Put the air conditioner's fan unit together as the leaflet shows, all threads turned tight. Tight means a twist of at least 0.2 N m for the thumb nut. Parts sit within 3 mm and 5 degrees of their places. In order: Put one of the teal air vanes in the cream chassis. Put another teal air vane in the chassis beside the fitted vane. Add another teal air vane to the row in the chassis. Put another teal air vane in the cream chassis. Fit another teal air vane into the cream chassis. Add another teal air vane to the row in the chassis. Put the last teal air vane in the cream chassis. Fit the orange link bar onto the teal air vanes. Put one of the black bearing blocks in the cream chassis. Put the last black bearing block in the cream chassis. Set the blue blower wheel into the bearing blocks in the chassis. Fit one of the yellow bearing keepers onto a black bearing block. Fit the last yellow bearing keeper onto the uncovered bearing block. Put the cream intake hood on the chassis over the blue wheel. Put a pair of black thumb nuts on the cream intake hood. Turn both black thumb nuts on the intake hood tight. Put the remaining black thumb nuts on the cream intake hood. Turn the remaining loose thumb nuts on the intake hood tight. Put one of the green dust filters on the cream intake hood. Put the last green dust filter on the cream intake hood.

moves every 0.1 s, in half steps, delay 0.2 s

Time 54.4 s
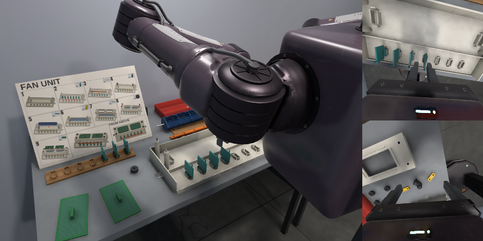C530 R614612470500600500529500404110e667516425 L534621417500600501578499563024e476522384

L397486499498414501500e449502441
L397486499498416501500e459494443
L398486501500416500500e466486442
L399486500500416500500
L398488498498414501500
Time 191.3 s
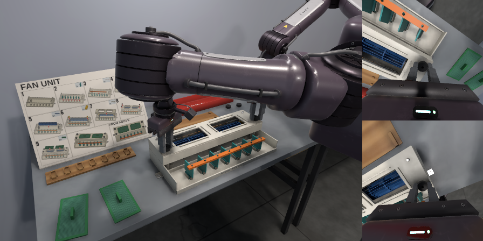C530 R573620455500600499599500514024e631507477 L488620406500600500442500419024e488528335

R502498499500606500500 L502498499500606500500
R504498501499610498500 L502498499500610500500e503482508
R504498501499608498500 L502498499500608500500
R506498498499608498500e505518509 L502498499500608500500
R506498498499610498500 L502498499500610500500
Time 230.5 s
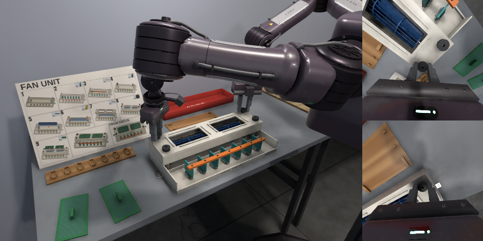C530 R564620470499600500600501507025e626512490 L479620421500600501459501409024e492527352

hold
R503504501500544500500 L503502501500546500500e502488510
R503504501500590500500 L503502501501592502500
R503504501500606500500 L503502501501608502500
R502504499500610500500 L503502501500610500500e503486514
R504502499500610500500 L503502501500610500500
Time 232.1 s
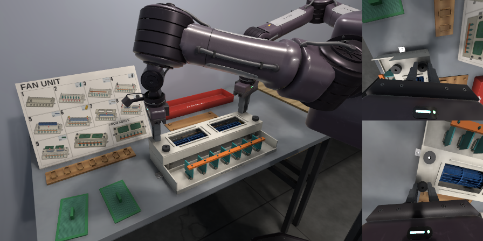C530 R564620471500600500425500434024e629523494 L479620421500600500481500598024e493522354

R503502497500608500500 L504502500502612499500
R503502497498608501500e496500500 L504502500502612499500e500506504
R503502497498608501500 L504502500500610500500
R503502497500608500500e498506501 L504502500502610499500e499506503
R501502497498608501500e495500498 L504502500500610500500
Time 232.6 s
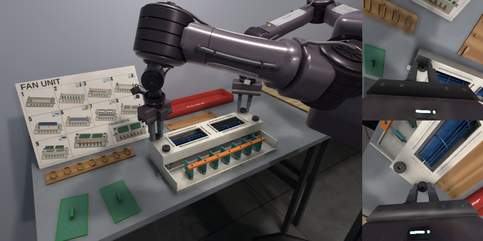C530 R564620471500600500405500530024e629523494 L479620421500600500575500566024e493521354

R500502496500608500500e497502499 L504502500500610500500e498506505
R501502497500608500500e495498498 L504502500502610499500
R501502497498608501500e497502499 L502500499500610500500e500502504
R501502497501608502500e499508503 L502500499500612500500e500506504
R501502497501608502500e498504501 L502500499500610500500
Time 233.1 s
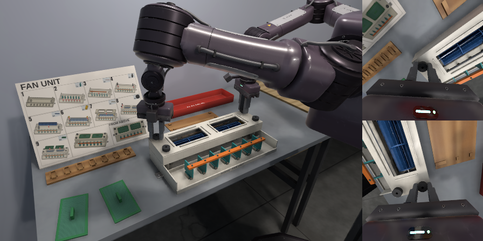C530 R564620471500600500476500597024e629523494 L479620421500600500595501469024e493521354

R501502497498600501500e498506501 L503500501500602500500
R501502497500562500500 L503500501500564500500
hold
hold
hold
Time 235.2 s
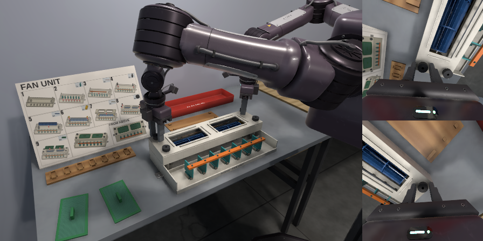C530 R564620471500600500513500599034e628522494 L479620421500600500575500434034e493522354

R504498499500390500500e489472487 L504498499500392500500
R504500500500390500500 L502498499500392500500
R503500501500392500500 L502498499500390500500e498512507
R502500499500390500500 L504498500500390500500
R502498499500390500500 L504498500500390500500e500500506
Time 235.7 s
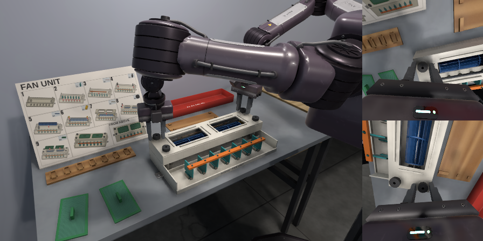C530 R564620470500600500421500561034e627515491 L479620421500600501595500532034e492527352

R503498501501390502500 L504498499500390500500
R504498500501392502500e495488493 L502496499498392501500e502504510
R504498499500392500500 L502498499498392501500e500498513
R502500499500390500500e495502498 L503498501500390500500e501496508
R502500499500390500500 L504498499500390500500
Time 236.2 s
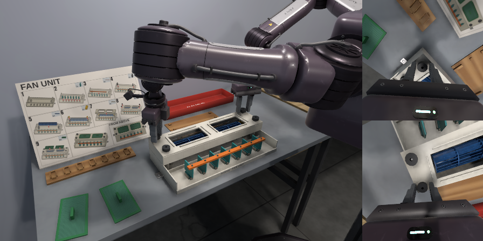C530 R564620471500600500407500462034e625509488 L479620421500600500519500598034e492528352

R504498499500392500500e498504501 L504498499500392500500e500502506
R502498499500392500500e499504503 L502498499500392500500e501494508
R504500500500390500500e500508504 L502498499500390500500
R503500501500390500500 L502498499500390500500e500496506
R502498499500392500500e498502501 L504498499500390500500
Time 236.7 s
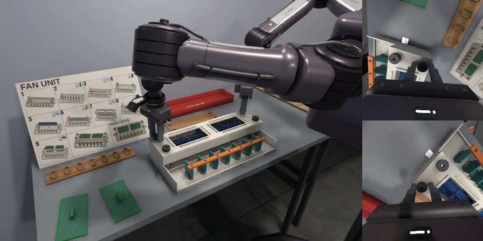C530 R564620470500600500486500401034e624508488 L479620421500600500425500566034e492528352

R502498499501392502500 L504498500500392500500
R504500500500390500500e498502501 L504500499500392500500e501500508
R502498499500390500500e499508503 L502498499500390500500
R502498499500390500500e498506501 L503498501500390500500e498504507
R503500501500390500500 L504498499500390500500
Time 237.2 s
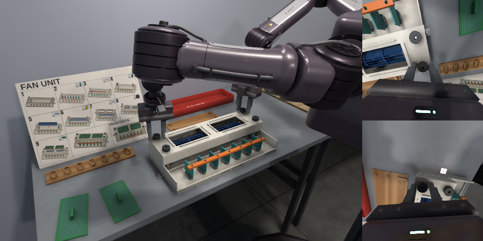C530 R564620471500600500579500438034e624508487 L479620421500600500405500468034e492528352

R504500499500408500500 L504496499500408500500
R503498497500452500500 L502498499500450500500
R502498499500486500500 L502498499
hold
R504500500500502500466 L504498499500502500466
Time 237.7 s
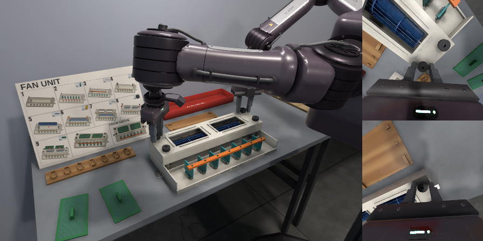C530 R564620470500600500598500518034e623506486 L479620421500600500461500408034e492530351

L502498499
hold
R502498499
hold
hold
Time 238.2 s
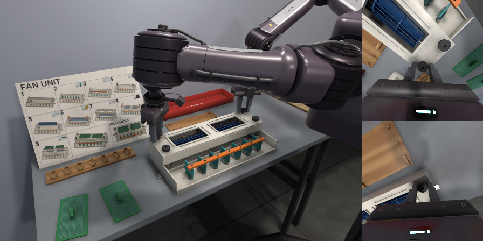C530 R564620471500600500598500518025e623506486 L479620421500600500461500408026e492530351

R502498499500516500500 L504498500500516500500
R502498499500560500500 L504498500500560500500e501490508
R502498499500596500500 L504498500500596500500
R502498499500608500500 L504498500500608500500
R502498499500608500500 L504498500500608500500e502486510
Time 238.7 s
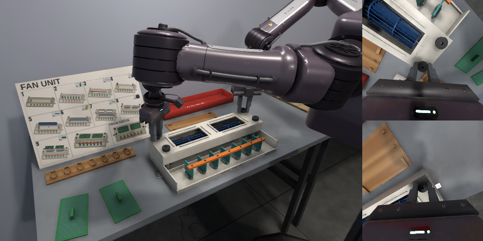C530 R564620471500600500600500497024e624507487 L479620421500600500443500418024e492529352

R502498499501608502500 L504498500500608500500
R504498499501610502500 L504498499500610500500
R504498499500610500500e505524509 L502498499500610500500e502484512
R504498499500608500500 L502498499500610500500
R504498499500610500500 L502498499500610500500
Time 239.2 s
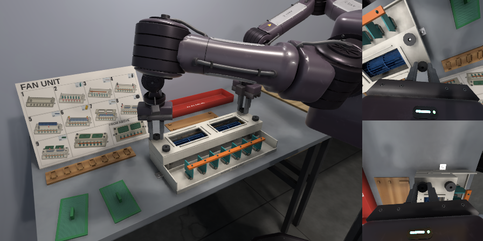C530 R564620471500600500548500412024e627516492 L479620421500600500400500507024e492526352

R504498499500610500500 L502498499500610500500e504482516
R504498499500608500500 L502498499500610500500e502492510
R503498497500610500500 L502498499500610500500
R503498497500610500500e501508502 L503498501500608500500e498502507
R503498497500608500500e497494499 L503498501501608502500
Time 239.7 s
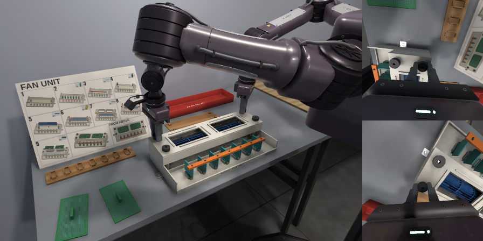C530 R564620471500600500449500414024e628522494 L479620421500600500457500590024e493522353

R503498497500608500500e497500499 L503498501502610499500
R503498497500610500500e497498497 L503498501500610500500e498506505
R503496497500610500500 L503498501501608502500
R503496497500608500500e497502499 L503498501502608499500e498504507
R503496497500608500500e495496498 L503498501502610499500
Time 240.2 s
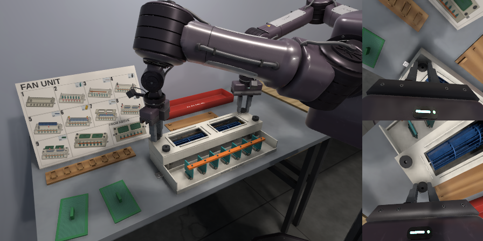C530 R564620471500600500400500502024e629523494 L479620421500600500556500583024e493521354

R501496497500610500500e496500500 L503498501503610501500e500502506
R501496497500610500500e495496498 L503498501502610499500e498510501
R501496497500610500500 L503498501502610499500
R501496497500610500500e495498498 L503498501502610499500e500504504
R501496497500610500500e495494498 L503498501502610499500
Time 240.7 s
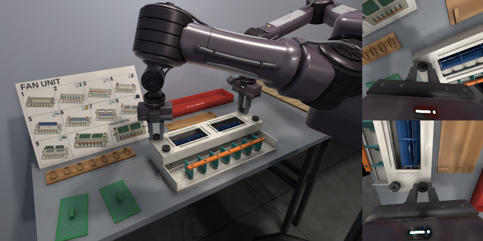C530 R564620471500600500451500587024e629523494 L479620421500600500600500493024e493522354

R501496497500608500500 L503498501502608499500
R501496497500592500500 L503498501500592500500
R501496497500550500500 L504498500500550500500
hold
hold
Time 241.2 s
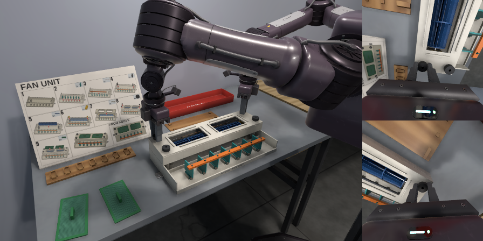C530 R564621471500600500547500588024e629526495 L479620421500600500549500413024e493520354

R502496499500500500510 L504498500502500499510
hold
hold
hold
R504500499500496500500 L504498499500496500500
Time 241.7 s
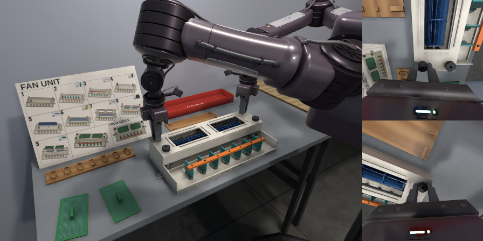C530 R564620471500600500552500585025e629526495 L479620421500600500543500410024e493519354

R502500499500462500500e494488496 L502498499500462500500
R502500499500418500500 L502498499500418500500
R502498499500396500500 L502498499500396500500
R504498500500392500500e493476492 L502498499500390500500
R503498501501390502500 L502498499500390500500
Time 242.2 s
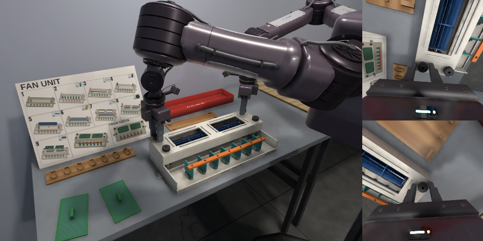C530 R564620471500600500524500597034e629524494 L479620421500600501568500427034e493521354

R504498499500390500500 L504498499500392500500
R504500499500392500500e489474489 L504498499500392500500
R502500499500392500500 L502498499500390500500
R502498499500390500500 L502498499500390500500
R503498501501390502500e491476488 L503498501500390500500e499508509
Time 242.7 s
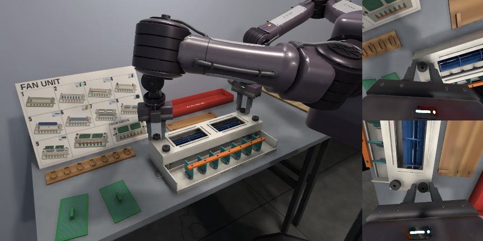C530 R564620471500600500428500569034e627517492 L479620421500600501598500522034e492526352

R504498500501392502500 L504498500500392500500e501494515
R504498499500392500500 L504498499500392500500
R502498499500390500500 L504496499500390500500e500504504
R502498499500390500500e493492494 L502498499499390498500e500496511
R503500501500392500500e498502501 L502498499500392500500
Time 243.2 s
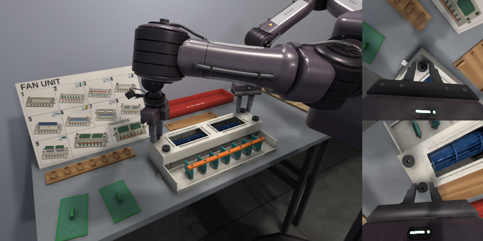C530 R564620470500600500404500473034e625510489 L479620421500600501530499595034e492528351

R503500501500392500500e498504501 L503496501500390500500e501500508
R504498500500390500500e499506503 L504498500500390500500e502496510
R504498499500390500500 L504498499500392500500
R502500499501392502500e498502501 L504498499500392500500e498504507
R502498499501390502500 L502498499499390498500e500498513
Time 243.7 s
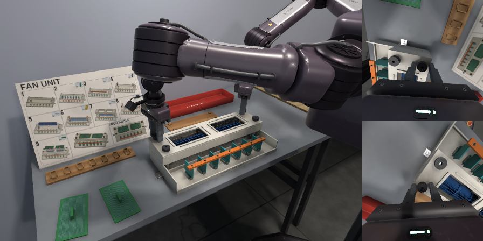C530 R564620471500600500476500403034e624509488 L479620421500600501432499573034e492527352

R504498499500390500500e498504501 L502498499499390498500
R502498499500390500500e498508501 L502498499500390500500e498502507
R502500499500392500500e499510503 L504498499500390500500e498496507
R503498501500392500500 L504496500500392500500
R504500500500390500500 L502498499500392500500
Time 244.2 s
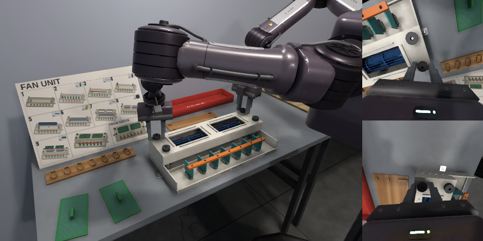C530 R564620470500600500572500431034e624508488 L479620421500600501403500478034e492528352

R502500499500392500500 L501500497500394500500e499512509
R504498499500428500500 L502498499500428500500
R502498499500472500500 L503496501500472500500
L504498499500494500500
R503500501500502500466 L504498499500500500466
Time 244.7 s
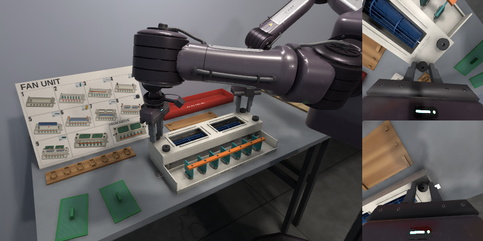C530 R564620470500600500599500516034e623504485 L479620421500600501459500409034e492530351

R504498500
hold
hold
hold
hold
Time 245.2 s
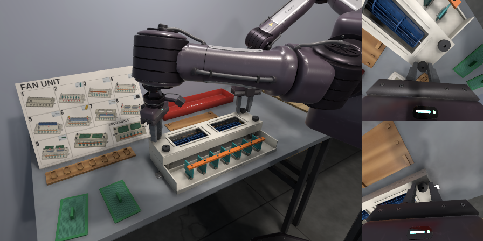C530 R564620471500600500598500518027e623504485 L479620421500600500461500408025e492530351

R502500499500502500500 L503498501500502500500
R502500499500536500500 L503498501500538500500
R502500499501582502500 L503498501500582500500
R502500499500604500500 L503498501500604500500e502486510
R502500499500608500500 L503498501501608502500
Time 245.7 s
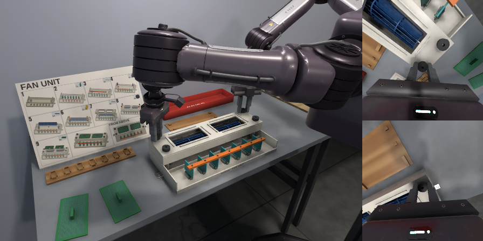C530 R564620471500600500600500507024e623505485 L479620421500600500451500413024e492530351

R502500499500610500500 L503498501501610502500
R504498499500610500500 L503498501501610502500e502484512
R504498499500610500500 L503498501501610502500
R504498499500608500500 L503498501501610502500
R504498499500608500500e504524509 L503498501500608500500e504484511
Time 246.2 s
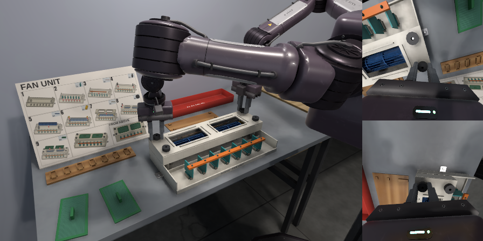C530 R564620471500600500557500418024e626513490 L479620421500600500400500497024e492526352

R504498499500610500500 L503498501502608499500
R504498499500610500500 L503498501502610499500
R503498497500610500500 L503498501503610501500
R503498497500608500500e502520506 L503498501503610501500
R503498497500608500500 L503498501502610499500e499506503
